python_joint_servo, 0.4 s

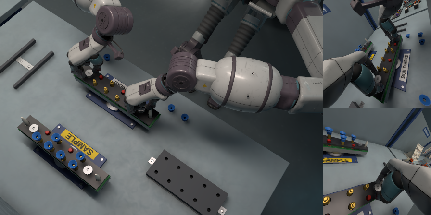R joints 144 39 -99 111 69 -102 110, 756 -141 103, -1 -1 -100, 74 -67 0, 11, tips 11 36 152, 23 79 154, 9 56 78. L joints 137 50 -91 111 85 -59 23, 744 88 101, 1 0 -100, -73 68 -1, 16, tips 25 -33 153, 23 -84 154, 9 -54 87. Torso joints 268. Base. Camera 1088 426 1058, -36 -27 -89, -63 78 2
right.servo_j([2.514, 0.675, -1.723, 1.939, 1.206, -1.782, 1.926])
right.gripper.move(0.011)
right.move_thumb(0.011, 0.036, 0.152)
right.move_index(0.023, 0.079, 0.154)
right.move_middle(0.009, 0.056, 0.078)
left.servo_j([2.393, 0.867, -1.586, 1.945, 1.478, -1.031, 0.393])
left.gripper.move(0.016)
left.move_thumb(0.025, -0.033, 0.153)
left.move_index(0.023, -0.084, 0.154)
left.move_middle(0.009, -0.054, 0.087)
torso.move(0.268)
base.move(0.000, 0.000, 0.000)

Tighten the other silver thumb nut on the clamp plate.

right.servo_j([2.514, 0.673, -1.724, 1.936, 1.207, -1.784, 1.928])
right.gripper.move(0.023)
right.move_thumb(0.019, 0.027, 0.152)
right.move_index(0.022, 0.089, 0.154)
right.move_middle(0.009, 0.055, 0.085)
left.servo_j([2.393, 0.867, -1.587, 1.941, 1.482, -1.033, 0.386])
left.gripper.move(0.023)
left.move_thumb(0.020, -0.029, 0.153)
left.move_index(0.023, -0.088, 0.154)
left.move_middle(0.009, -0.054, 0.092)
base.move(0.000, 0.000, -0.001)
